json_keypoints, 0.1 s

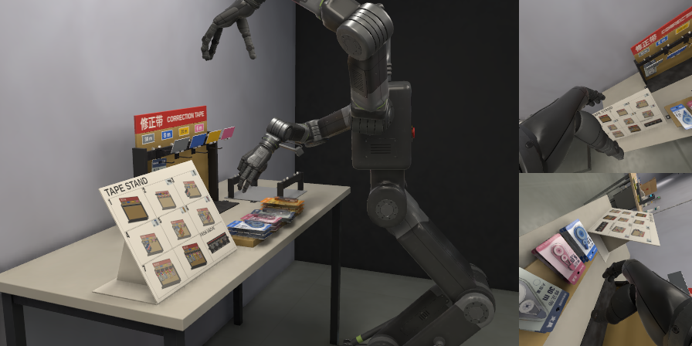R 436 -5 141, 45 -7 -89, 15 99 0, 67, tips 15 6 125, 24 88 126, 6 88 126, -10 40 66, -22 39 60. L 370 365 567, 0 0 -100, -100 0 0, 96, tips 15 12 123, 21 -106 124, 4 -106 125, -13 -107 122, -28 -104 102. Base. Camera -78 1749 542, 26 -95 -19, -97 -26 -1
{"right": {"points": [381.9, 3.3, 248.0, 429.3, -48.0, 141.1, 441.9, 38.2, 140.9], "thumb": [15.3, 5.8, 124.6], "index": [23.8, 88.0, 125.7], "middle": [6.4, 87.9, 125.8], "ring": [-10.0, 40.1, 66.0], "little": [-21.7, 39.0, 59.6]}, "left": {"points": [369.9, 365.8, 687.1, 311.7, 365.2, 567.2, 427.7, 365.2, 567.0], "thumb": [15.0, 12.0, 123.1], "index": [21.1, -105.6, 124.2], "middle": [4.0, -106.2, 125.3], "ring": [-12.6, -106.9, 121.5], "little": [-28.2, -104.4, 102.2]}, "base": [0.0, 0.0, 0.000]}

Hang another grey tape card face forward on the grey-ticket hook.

{"right": {"points": [355.2, -30.1, 247.3, 381.9, -78.3, 132.1, 395.4, 8.1, 132.3], "thumb": [15.3, 5.7, 124.6], "index": [23.8, 88.2, 125.7], "middle": [6.4, 88.1, 125.8], "ring": [-10.1, 40.7, 65.8], "little": [-21.5, 39.0, 59.6]}, "left": {"points": [369.8, 365.6, 687.1, 311.7, 365.1, 567.2, 427.7, 365.2, 567.0]}, "base": [0.1, 0.0, 0.000]}
